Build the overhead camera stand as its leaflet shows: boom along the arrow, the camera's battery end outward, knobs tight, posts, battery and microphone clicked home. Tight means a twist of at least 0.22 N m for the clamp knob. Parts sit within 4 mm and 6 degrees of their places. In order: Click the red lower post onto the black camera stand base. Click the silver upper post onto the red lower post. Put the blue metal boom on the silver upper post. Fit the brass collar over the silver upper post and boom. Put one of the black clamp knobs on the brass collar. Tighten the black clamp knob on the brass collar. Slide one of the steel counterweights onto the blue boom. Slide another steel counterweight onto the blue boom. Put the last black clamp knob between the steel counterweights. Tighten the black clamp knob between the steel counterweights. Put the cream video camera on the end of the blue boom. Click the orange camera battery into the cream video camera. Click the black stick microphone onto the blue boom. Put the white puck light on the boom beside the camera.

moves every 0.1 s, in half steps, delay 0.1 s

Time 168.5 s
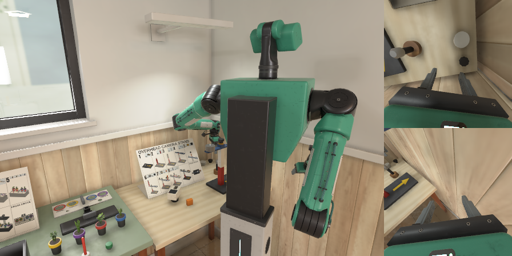C515 R640644534505565576600500494069e591623414 L536666673501600499470501595056e481585602

L479538556501476502500
L489534530501486502500
L497520513
hold
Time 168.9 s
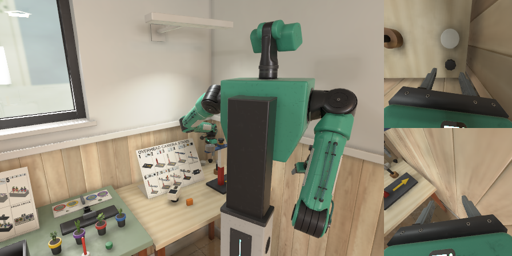C515 R640644534505565576600500494069e591623414 L533673682500600499459501591056e490589604

L501496497503500501500
hold
hold
hold
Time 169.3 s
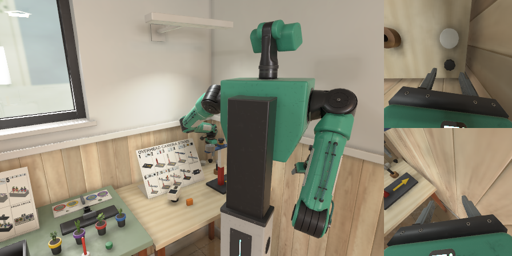C515 R640644534505565576600500494069e591623414 L533673682500600500459500591056e490588604

hold
L502496499
L503496501
hold
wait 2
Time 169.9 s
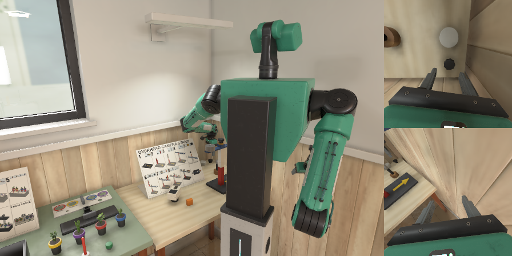C515 R640644534505565576600500494069e591623414 L534673682500600500459500591056e490588604

L496522497
L492548497500498500500
L495560498
L497556499
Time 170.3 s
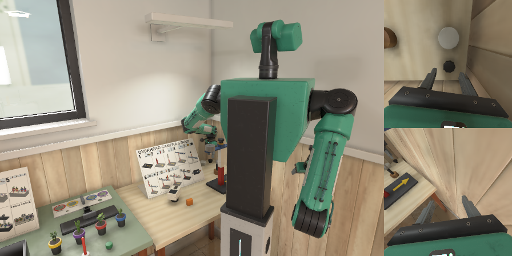C515 R640644534505565576600500494069e591623414 L532680682500600500458500591056e495592604

L499540498
L499520498
L501506497
hold
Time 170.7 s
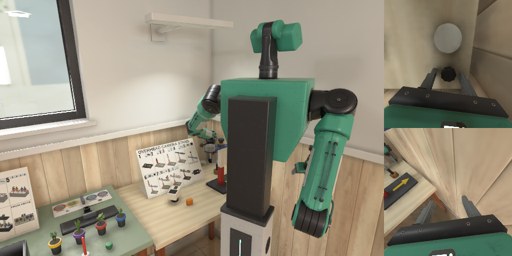C515 R640644534505565576600500494069e591623414 L532688682500600500458500591056e499594604

hold
L499496498500498500460
L499498498500498500460
L501498497500500500460
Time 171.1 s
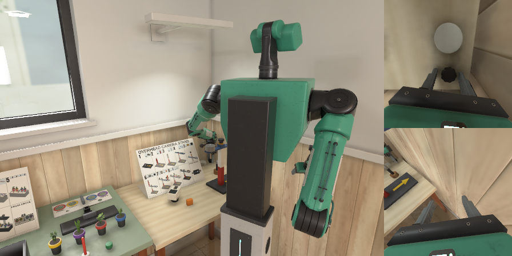C515 R640644534505565576600500494069e591623414 L532688682500600500457500590035e499594604

hold
hold
hold
L501472493500502500500
L504444487500506500500
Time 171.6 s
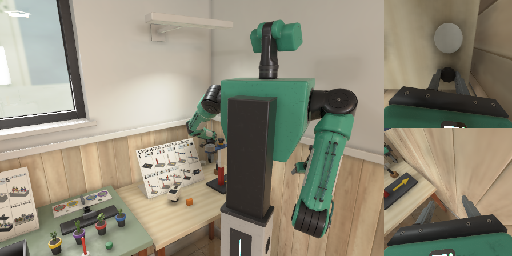C515 R640644534505565576600500494069e591623414 L533687682500600500458500591034e497594604

L511420472500514500500
L516410456500520500500
L518406448500524500500
L521406444499524498500
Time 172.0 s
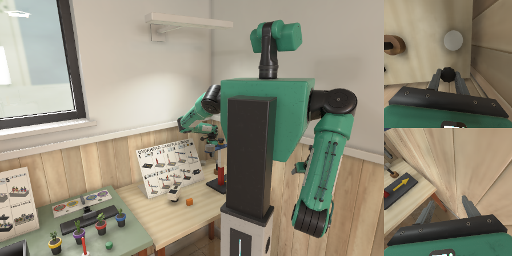C515 R640644534505565576600500494069e591623414 L535669674500600501470499596034e482586602

L523408443497526499500
L521408444498526501500
L521406444498526501500
L523406443498526501500
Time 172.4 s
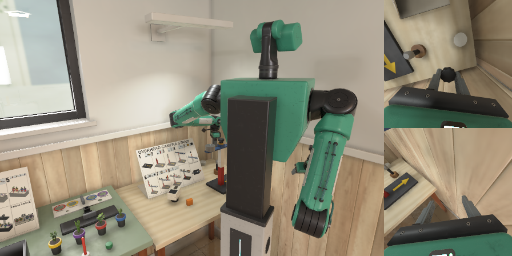C515 R640644534505565576600500494069e592623414 L539652664499600501487499599034e474580600

L523408443498526501500
L521408444497526499500
L522408442497526499500
L522408442500528500500
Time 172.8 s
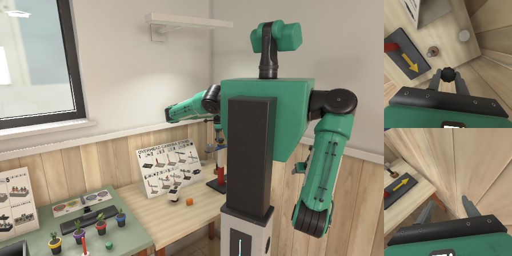C515 R640644534505565576600500494069e592623414 L544630651500600500509500600034e466570600

L523408443500528500500
L523408443498526501500
L523408443498526501500
L523408443498526501500
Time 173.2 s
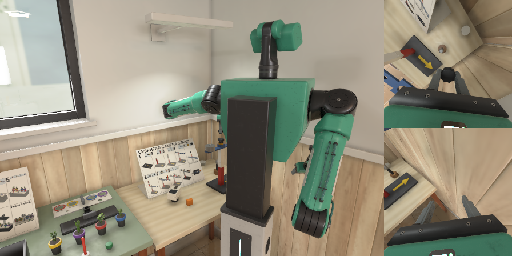C515 R640644534505565576600500494069e592623414 L548613641500600501526499597034e464565600

L522408442497526499500
L522408442499526498500
L523408443500528500500e514474518
L523408443498528501500e514456522
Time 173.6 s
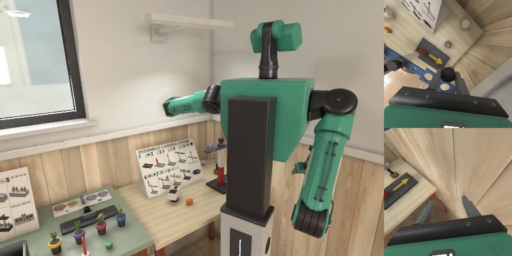C515 R640644534505565576600500494069e591623414 L553591628500600501547499588034e466560603

L523410443498526501500e512444523
L521412444500524500500e515442521
L519420450499522498500e518448518
L517434458497520499500e514456515
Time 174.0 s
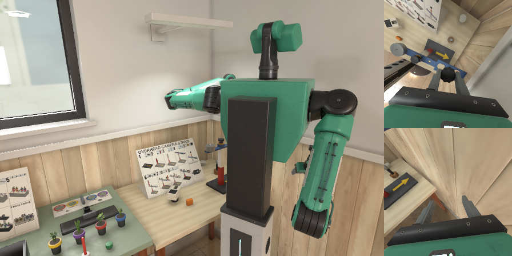C515 R640644534505565576600500493069e591623414 L556575618500600501561499579034e468551606

L510460475e509470509
L503484489500504500500
hold
hold
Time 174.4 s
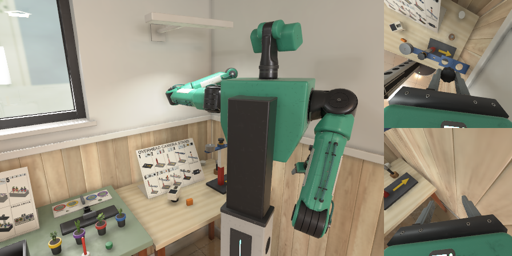C515 R640644534505565576600500494069e591623414 L558568613500600500566500575034e470544608

hold
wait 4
L502498495 B500500502
B499499510
B497497521
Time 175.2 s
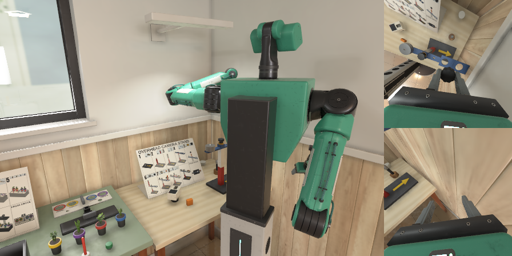C515 R640644535505565576600500494069e592623414 L558568613500600500566500575034e470544608

B496496532
B495495542
B494494551
B492493559
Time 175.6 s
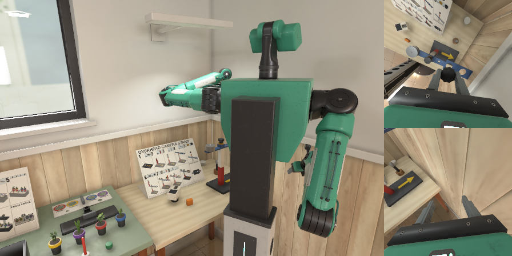C515 R635644539498565576600500503069e597623414 L546568610500600500559500581034e459544597

B492493566
B491492572
B491491576
B490490579
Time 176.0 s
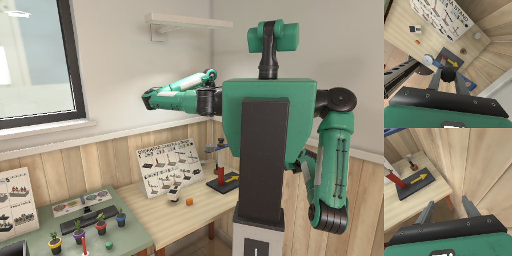C515 R620644547481565574597500525069e613623418 L517568597500600500540500592034e433544560

B490490579
B491491578
B491491576
B491492572
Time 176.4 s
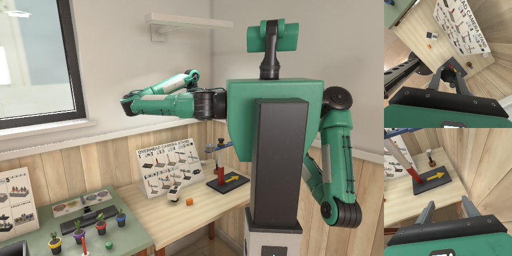C515 R603644552464565567588500547069e626623425 L492568576500600500517500599034e418544521

L502498499 B492492566
B493493559
B494494551
B495495542
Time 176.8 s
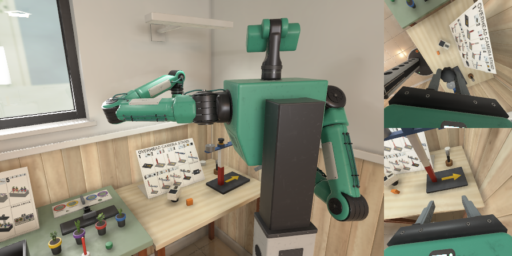C515 R588644553452565559578500563069e635623432 L474568555500600500498500600034e413544489

B496496532
B497498521
B499499510
hold
